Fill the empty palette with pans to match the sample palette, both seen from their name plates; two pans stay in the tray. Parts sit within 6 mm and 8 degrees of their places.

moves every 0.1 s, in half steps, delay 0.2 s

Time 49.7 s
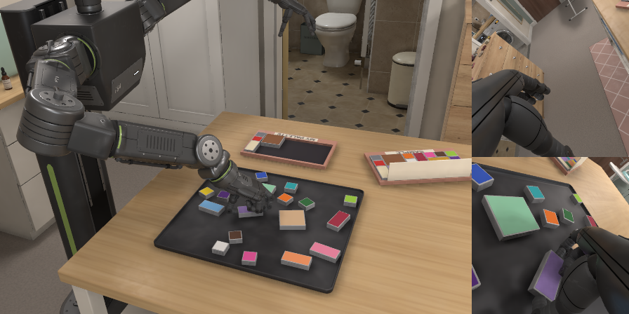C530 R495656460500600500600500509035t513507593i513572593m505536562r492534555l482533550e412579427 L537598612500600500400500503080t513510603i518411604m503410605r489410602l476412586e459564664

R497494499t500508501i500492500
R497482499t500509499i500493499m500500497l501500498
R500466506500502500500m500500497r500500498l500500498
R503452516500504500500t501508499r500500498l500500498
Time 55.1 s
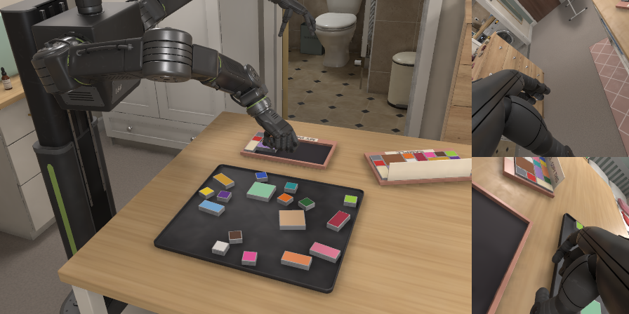C530 R518645504500600501580500440024t514514592i513565592m505536562r491534556l482532550e456566463 L537598612500600500400500503080t513510603i518411604m503410605r489410602l476412586e459564664

R533500364500528500500t500503499i500495499m500500498r500500498l500500498
R533500369499528498500t500499500i500500501m500499500r499500500l500501500
R529502378499528498500t500501500i500498500
R522512403499526498500i500502501m500500501r500500502l500500501
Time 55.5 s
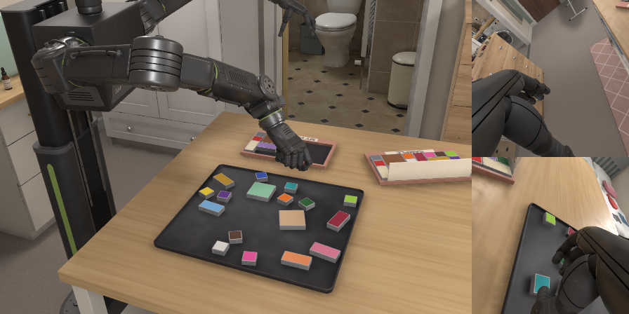C530 R523645482499600500570501428019t513517590i514560591m505537561r492534554l482533549e452568456 L537598612500600500400500503080t513510603i518411604m503410605r489410602l476412586e459564664

R516522428499520498500
R508522458500514500500t501500500
hold
hold
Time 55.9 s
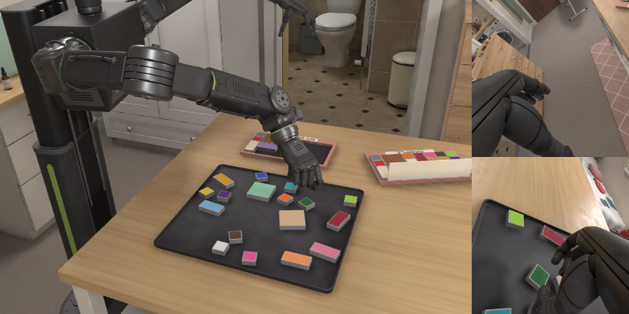C530 R527647468500600501560500420019t513517590i514561592m505536562r492534556l482533550e452571454 L537598612500600500400500503080t513510603i518411604m503410605r489410602l476412586e459564664

hold
hold
R497522497497502499500
R496540495497504499500
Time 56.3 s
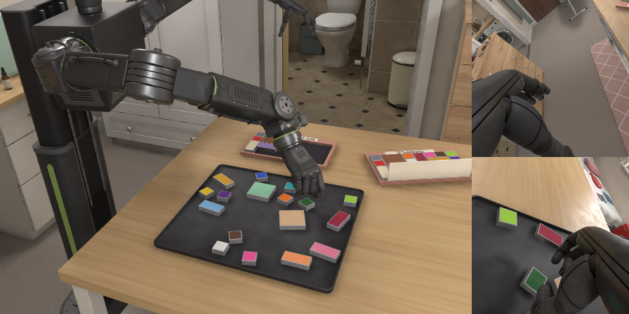C530 R528648466500600500558501418019t514517590i514561592m505536562r492534556l482533550e452572454 L537598612500600500400500503080t513510603i518411604m503410605r489410602l476412586e459564664

R495548497
R497542497
R497530499
hold
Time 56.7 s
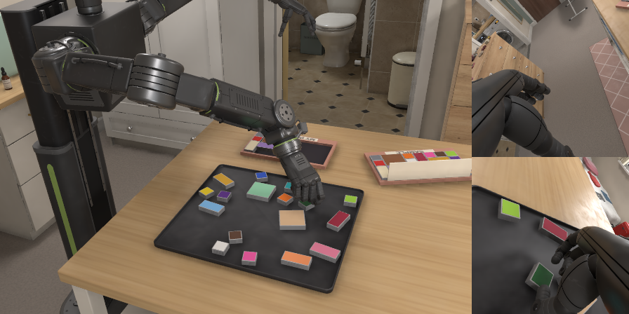C530 R527654466500600499556499417019t514517590i514561592m505536562r492534556l482533550e453575456 L538598612500600500400500503080t513510603i518411604m503410605r489410602l476412586e459564664

R497508499
hold
hold
Rt500502501i500497500
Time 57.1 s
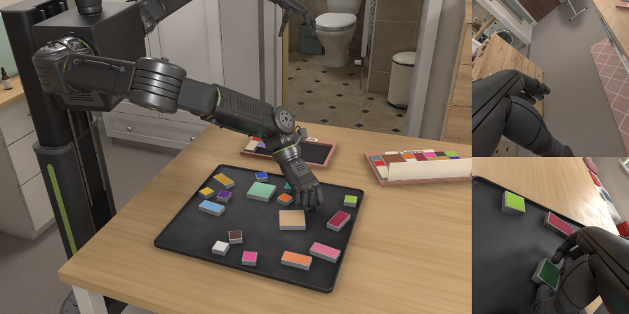C530 R527657466500600499556499417019t514517590i514561592m505536562r492534556l482533550e453577456 L537598612500600500400500503080t513510603i518411604m503410605r489410602l476412586e459564664

Rt500505501i500495500
Rt500505500i500495500
Ri500495500
Rt500499499i500498499
Rt500502499i501496498m500500499r500500498l501500499
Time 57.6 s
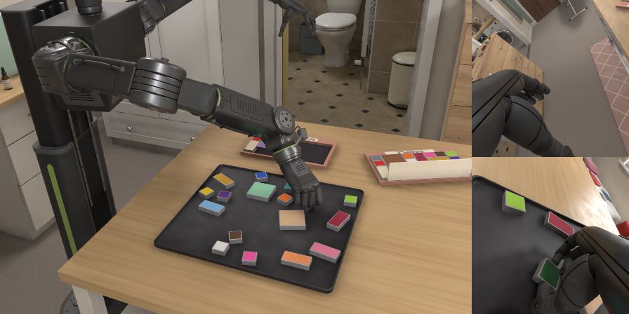C530 R527657466500600499556499417014t514520591i514558592m505536562r492534556l482533550e453577456 L537598612500600500400500503080t513510603i518411604m503410605r489410602l476412586e459564664

Rt500505498i501494497m500500497l501500498
Rt501506498r500500497
R497498499t501507498i501493498m500500497l500500498
R497488499m500500497r500500498l500500498
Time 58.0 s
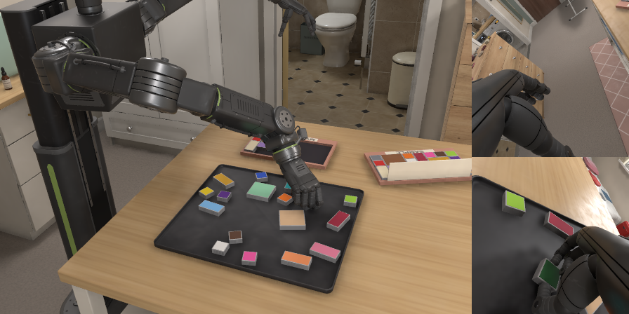C530 R527657466500600499556499417013t514520590i514556591m505536560r492534554l482533549e453577456 L538598612500600500400500503080t513510603i518411604m503410605r489410602l476412586e459564664

R496476501r500500498
R494458508502498499500m500500497r500500498l501500498
R490448522502494499500
R479444548500486500500i501492497m500500498r500500498l500500498e494454500
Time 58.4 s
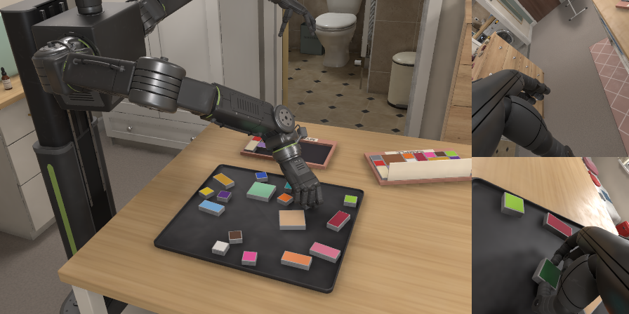C530 R527655466500600499556499417013t514521591i514556592m505537557r492533552l482533546e453575455 L538598612500600500400500503080t513510603i518411604m503410605r489410602l476412586e459564664

R469448575500478500500
R459462598500474500500m500501498r500501498
R451478613501472502500
R448492623501470502500
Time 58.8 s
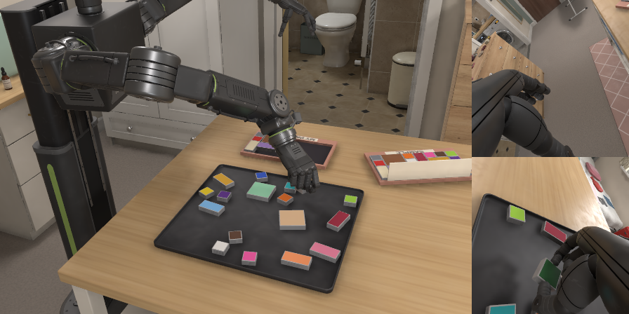C530 R524646474501600499563499422013t514521591i514556592m505537554r492533549l482533544e452568455 L537598612500600501400500503080t513510603i518411604m503410605r489410602l476412586e459564664

R447498627501470502500r500501499l500501499
R448500629500470500500
R448498629502470499500
R448498629502470499500e527484554
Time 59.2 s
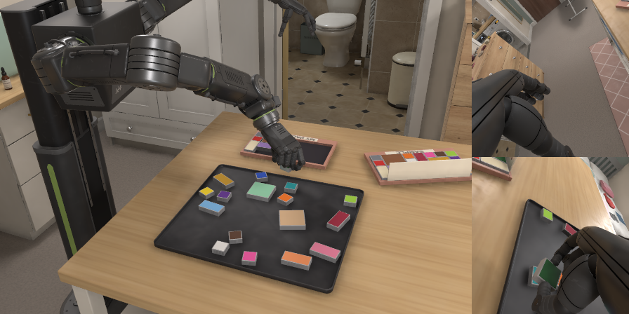C530 R517645493500600499574499433013t514521591i514556592m505538553r492535548l482534544e454566459 L538598612500600501400500503080t513510603i518411604m503410605r489410602l476412586e459564664

R447500627503470501500r499501499l500501499e531472572
R449506620501470502500e530474579
R452516609501472502500
R463528585501474502500e524516551
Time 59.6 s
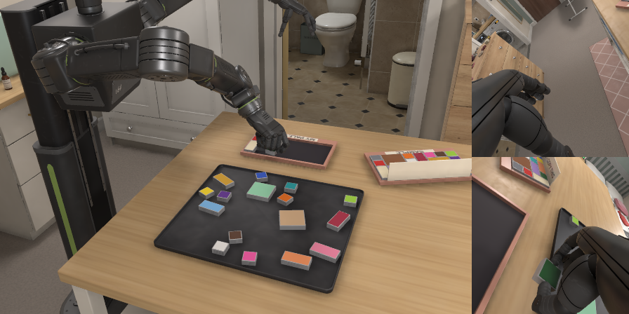C530 R509645513501600500584499446013t514521591i514556592m505538553r491535547l482535543e459562469 L537598612500600501400500503080t513510603i518411604m503410605r489410602l476412586e459564664

R474534558502478499500e519534528
R485528532e512530513
R490518514502492499500e507518508
hold
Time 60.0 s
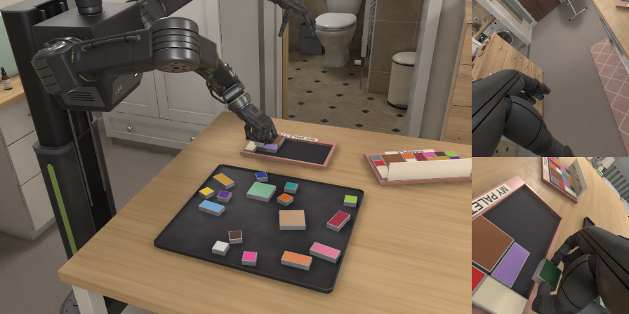C530 R504649526500600499591500458013t515521591i514556592m505538553r491536547l482535542e462565475 L538598612500600500400500503080t513510603i518411604m503410605r489410602l476412586e459564664

hold
hold
hold
hold
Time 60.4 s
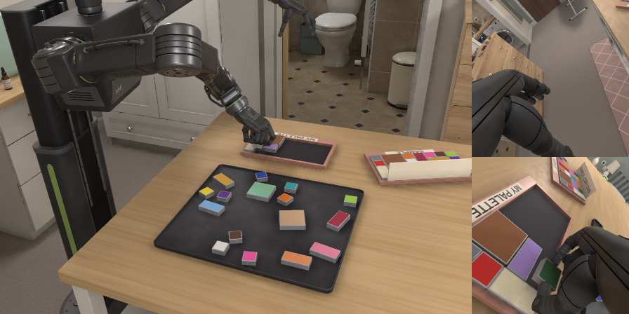C530 R503650528500600500592500460013t515521591i514556592m505538553r491536547l482535542e462566476 L537598612500600500400500503080t513510603i518411604m503410605r489410602l476412586e459564664

hold
hold
R497498497
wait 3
R499510498
R499518498
R501524502500502500500
R501520504
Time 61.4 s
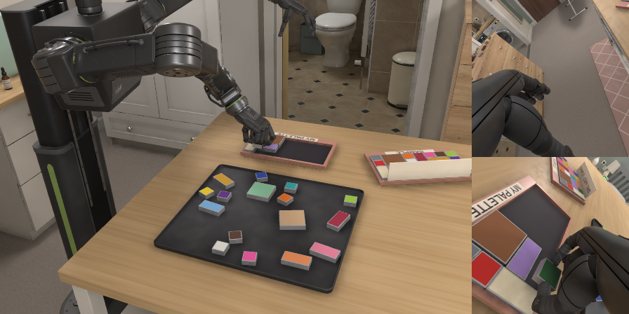C530 R503651527500600500592500460013t515521591i514556592m505538553r491536547l482535542e462567475 L537598612500600500400500503080t513510603i518411604m503410605r489410602l476412586e459564664

R499514504
R499508503500500500500
R496504501
R494502502
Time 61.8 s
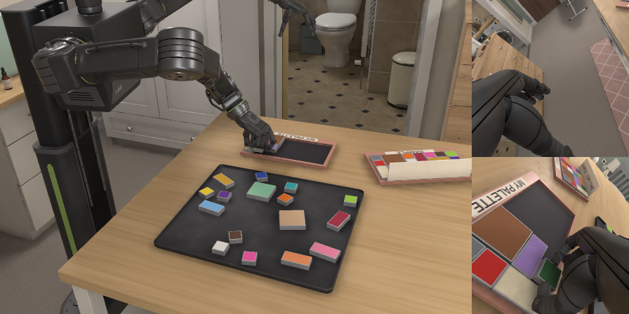C530 R504654528500600500591500459013t515521591i514556592m505538553r491536547l482535542e463569477 L538598612500600500400500503080t513510603i518411604m503410605r489410602l476412586e459564664

hold
Rt500505499i501494498
Rt500501500i500498499
Rt500499500i500501500
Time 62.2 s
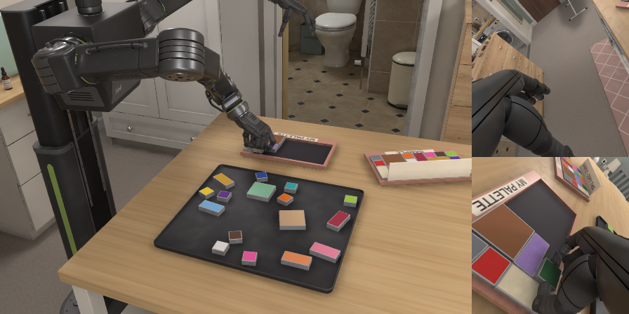C530 R503654528500600500591500459013t514521590i514557592m505538553r491536547l482535542e463569477 L537598612500600500400500503080t513510603i518411604m503410605r489410602l476412586e459564664

Rt500498500
R497502499t500497500i500501499
Rt500496501i500502500
hold
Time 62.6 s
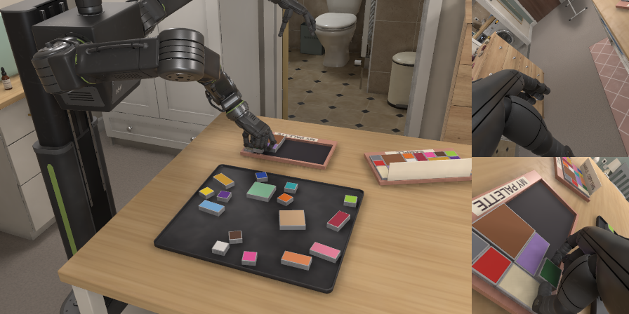C530 R503655529500600500591500459015t514520590i514559592m505538553r491536547l482535542e463569477 L538598612500600500400500503080t513510603i518411604m503410605r489410602l476412586e459564664

Rt500497501
Rt500497501
Rt500497501
Rt500497501
hold
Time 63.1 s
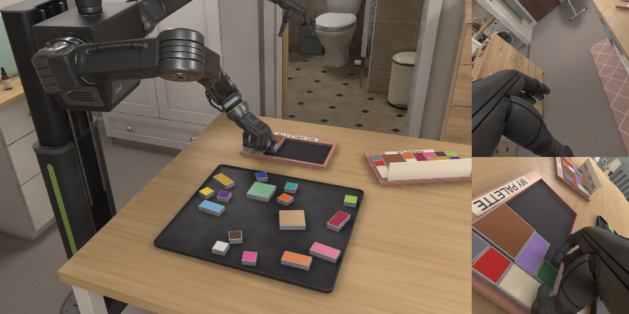C530 R503655529500600500591500459019t514517590i514560592m505538553r491536547l482535542e463569477 L537598612500600500400500503080t513510603i518411604m503410605r489410602l476412586e459564664

Rt500497502
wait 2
R497492499
R497480497
R500464487500502500500
R504450472500506500500t500501499i500502499m500499503r500499502l500500501
R511450440500510500500m500500505r500498505l500498504
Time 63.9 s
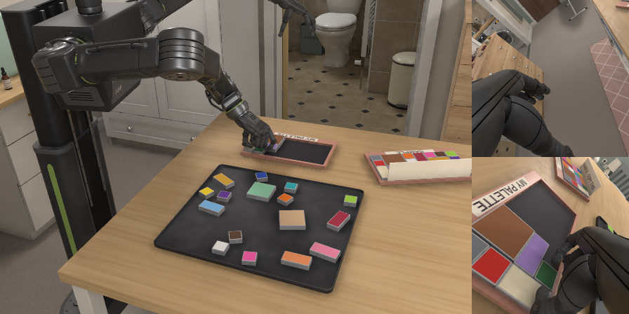C530 R503653528500600500591500459021t514515592i514560592m505538553r491536547l482535542e463567476 L538598612500600500400500503080t513510603i518411604m503410605r489410602l476412586e459564664

R517456413500516500500t500502499m500500505r500500504l500499503
R522472387500518500500m500500505r500500502l501499505
R526484373500520500500m500500504r500500502
R527494364500520500500m500500503l501499503
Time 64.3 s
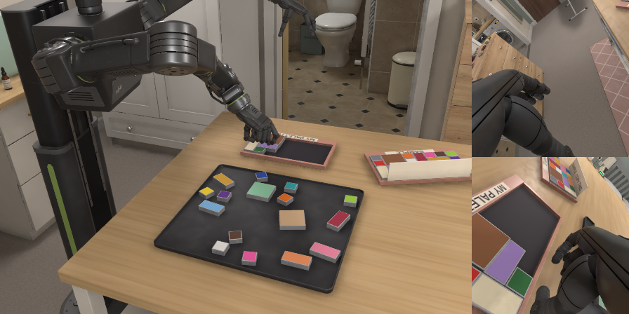C530 R505646519500600500589500454021t514516591i514562591m505537558r491535551l481534546e458563468 L537598612500600500400500503080t513510603i518411604m503410605r489410602l476412586e459564664

R528498361499522498500m500500502r500500502
R526500360499522498500r500500502l500500501
R526500360498522501500l500500501
R526500366498522501500e460518445
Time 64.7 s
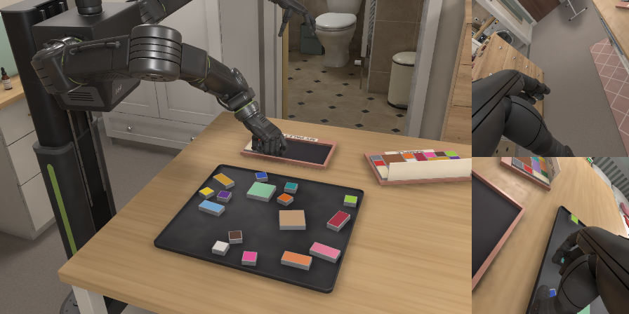C530 R510645499500600500583500444020t514517591i514562591m505537562r491534553l482533549e451563456 L537598612500600500400500503080t513510603i518411604m503410605r489410602l476412586e459564664

R524504375498520501500r500500501e467526454
R519514400499518498500
R513524427499516498500
R505522456
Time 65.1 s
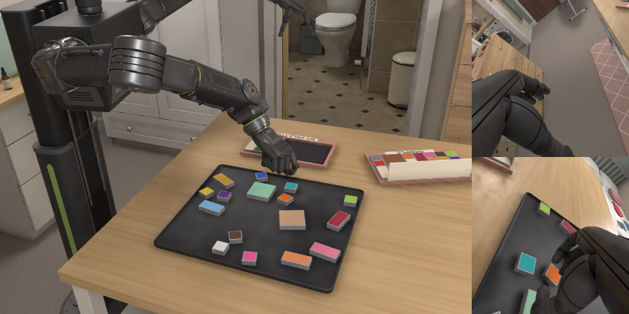C530 R514645478500600500576500435020t514517591i514562591m505537562r491534555l482533550e445566448 L537598612500600500400500503080t513510603i518411604m503410605r489410602l476412586e459564664

hold
hold
hold
hold
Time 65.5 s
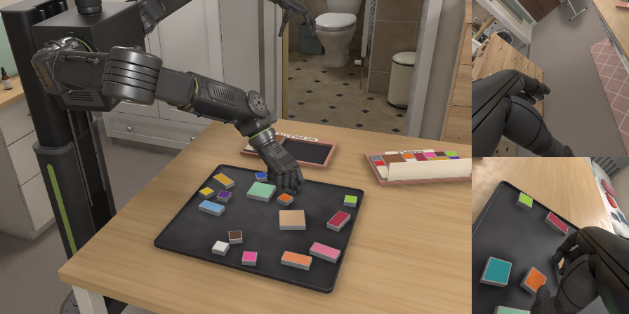C530 R516648471500600500573500431020t514517591i514562591m505537562r491534555l482533550e445568447 L538598612500600500400500503080t513510603i518411604m503410605r489410602l476412586e459564664

hold
R497522499
R497542499e509532503
R497550497e509540501
R499542496e506540500
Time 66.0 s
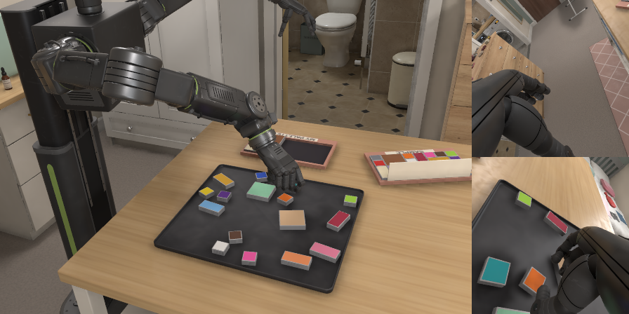C530 R516650471500600500572500431020t514517591i514562591m505537562r491534555l482533550e445570447 L537598612500600500400500503080t513510603i518411604m503410605r489410602l476412586e459564664

R499528498e501530497
R497518499e502520499
hold
hold
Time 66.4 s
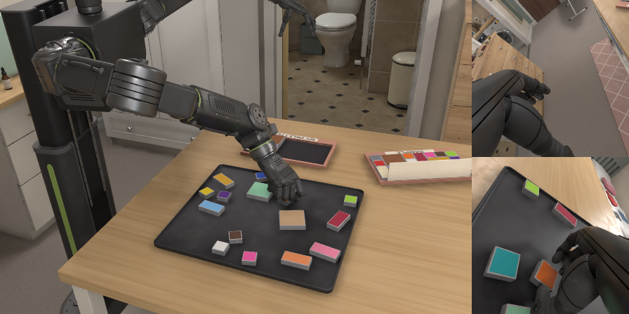C530 R516656471500600500572500431020t514517591i514562591m505537562r491534555l482533550e446575447 L537598612500600500400500503080t513510603i518411604m503410605r489410602l476412586e459564664

hold
Rt500503500i500497500
Rt500505500i500495500
hold
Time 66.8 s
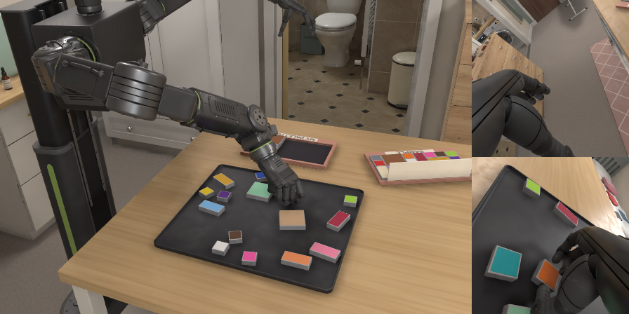C530 R516656471500600500572500431020t514517590i514562591m505537562r491534555l482533550e445575447 L537598612500600500400500503080t513510603i518411604m503410605r489410602l476412586e459564664

Ri500495500
Rt500503500i500495500
Rt499499500i500499500
Rt500502499i501497499m500500499r500500499l500500499
